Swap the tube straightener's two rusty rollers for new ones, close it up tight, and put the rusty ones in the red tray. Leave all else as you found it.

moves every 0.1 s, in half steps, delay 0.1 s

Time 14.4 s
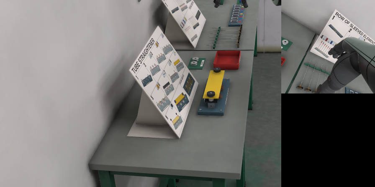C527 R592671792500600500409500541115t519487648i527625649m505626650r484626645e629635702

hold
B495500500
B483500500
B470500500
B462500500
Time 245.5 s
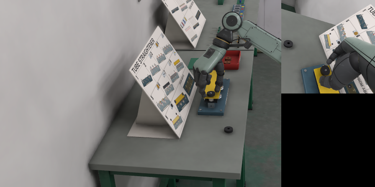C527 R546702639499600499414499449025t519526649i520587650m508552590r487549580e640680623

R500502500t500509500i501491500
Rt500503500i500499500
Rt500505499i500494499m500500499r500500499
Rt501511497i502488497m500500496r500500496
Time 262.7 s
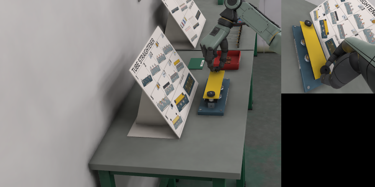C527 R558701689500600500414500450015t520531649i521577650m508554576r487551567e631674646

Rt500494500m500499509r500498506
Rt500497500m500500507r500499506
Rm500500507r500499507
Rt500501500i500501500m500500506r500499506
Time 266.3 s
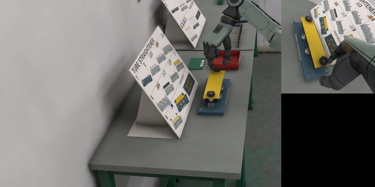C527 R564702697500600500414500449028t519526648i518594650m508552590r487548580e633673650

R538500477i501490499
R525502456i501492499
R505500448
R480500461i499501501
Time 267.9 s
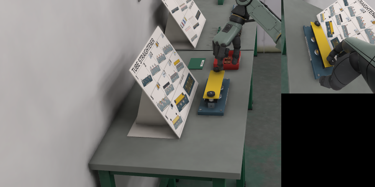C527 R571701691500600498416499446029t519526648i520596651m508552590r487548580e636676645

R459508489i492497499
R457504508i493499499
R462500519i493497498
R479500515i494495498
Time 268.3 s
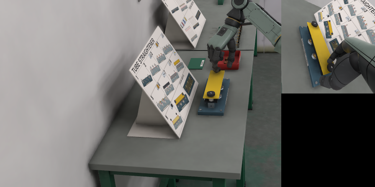C527 R563702689500600500414500448027t519526649i518592651m508552590r487548580e633675645

Ri494495498
Ri499496499
hold
Ri499496500
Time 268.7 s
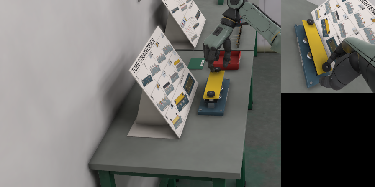C527 R561702690500600500414500449026t519526649i519590650m508552590r487548580e633675646

Ri499496500
Ri499495500
hold
R501500506
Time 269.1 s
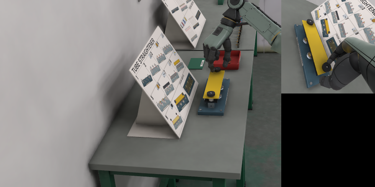C527 R561702690500600500414500449026t519526649i519589651m508552589r487548580e633675646

R501500524i500494499
R508498538
R525500537i500492498
R538500523
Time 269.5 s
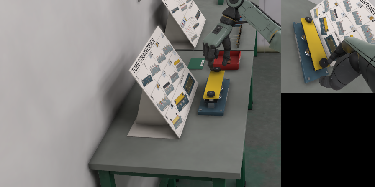C527 R562702696500600500414500449026t519526649i519590651m508552590r487548580e632673649

R544500498i500490498
R539498474
R521500461i499498500
R498502461i499503501
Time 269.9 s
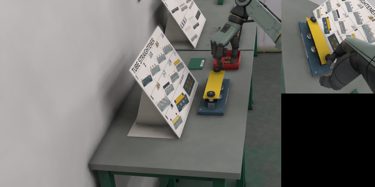C527 R570702693500600500414500450022t520526649i520581649m508552589r487548580e636675645

R478502469i499505501
R464500482i499507501
R458500501i498511502
R458500523i497513502
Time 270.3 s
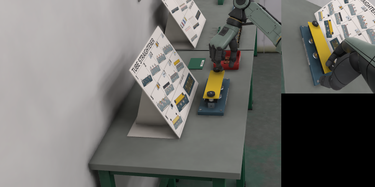C527 R565702688501600499414500449020t520526649i522577648m508552590r487548580e635676644

R469500545i496515502
R492504555i496508500
R521504543i498501500
R537498522i500497500
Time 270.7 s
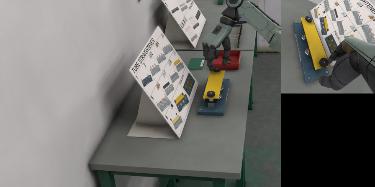C527 R563702697500600499414500449028t520526648i518594650m508552590r487548580e632673650

R542496495i500494499
R535500476i501491499
R522502455i501491499
R505500444i500497500
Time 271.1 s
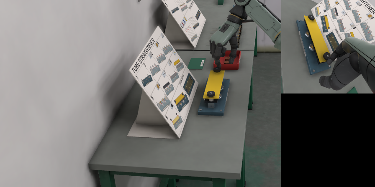C527 R570702695500600500413500451023t519526648i520583649m508552589r487548580e636675646

R480498456i500501500
R462502477i499504500
R455504504i499505501
R460502527i498509502
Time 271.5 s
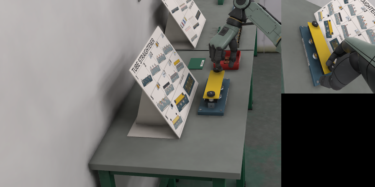C527 R565702688501600499414500449020t520526649i522577648m508552590r487548580e635676644

R471502550i496512502
R479506548i497505500
R465506506i498500500
R457500459i500498500
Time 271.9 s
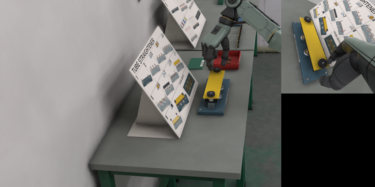C527 R558703694500600499414500449026t519526648i519591650m508552590r487548580e630673649

R484496428i500497500
R517498436i501496499
R542500486
R544502539t503506500i500498500
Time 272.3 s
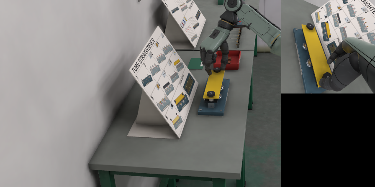C527 R560702684500600501414500449026t519525649i520587650m508552590r487548580e634676642

R517502570t501501500
R485500563
R459500516
R455500462
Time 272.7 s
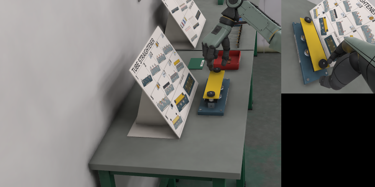C527 R558702694500600499414500449025t520526649i519587650m508552589r487548580e630673649

R483498430
R518498437
R543502483t505505500
R545502536t504505500
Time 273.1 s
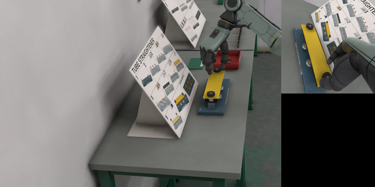C527 R560702684500600501414500449026t519524649i519587650m508552589r487548580e634676642

R517500570t501502500
R488502566
R473502522t499500500
R474500479i500495499
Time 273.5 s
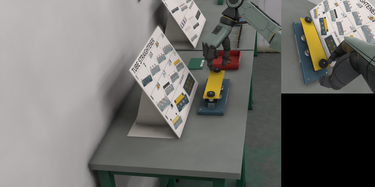C527 R559702694500600499414500449025t520526649i519587650m508552589r487548580e631673649

R492498466501500502500i500499500
R506500472500500504500
R505500488
hold
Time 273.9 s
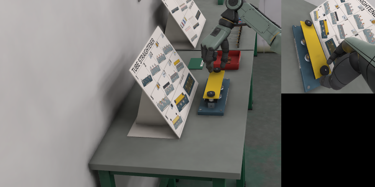C527 R559702689498600500414498449025t519526649i519587650m508552589r487548580e632675645

hold
Rt500502500i500497500
R501500497t500506500i501493500
Rt500509500i501490500
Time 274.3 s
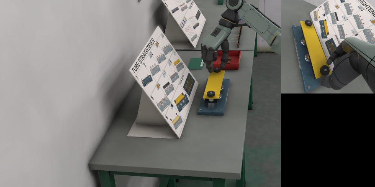C527 R559702689498600499414498449022t519528649i520584650m508552589r487548580e632675645

Rt500505500i501494500
Rt500504500i501494500
Rt500501499i500498499
Rt501508498i501491498m500500498r500500498
Rt501515496i502485495m500499496r500500496
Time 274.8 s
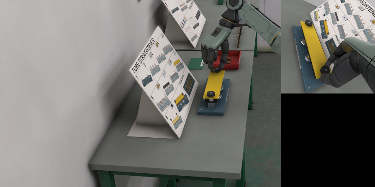C527 R559702689498600499414498449012t519533648i521577650m508552589r487548580e632675645

Rt502519495i503482494
Rm500500496r500500496
Rt502518495i503483495m500500496r500500497
Rm500500496r500500497
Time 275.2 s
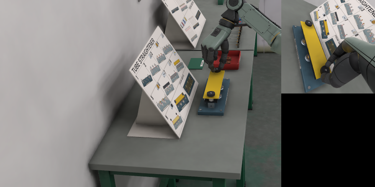C527 R559702689498600499414498449010t519535648i521575649m508552584r487548574e632675645

Rm500500496r500501497
hold
Rm500500496r500501497
hold
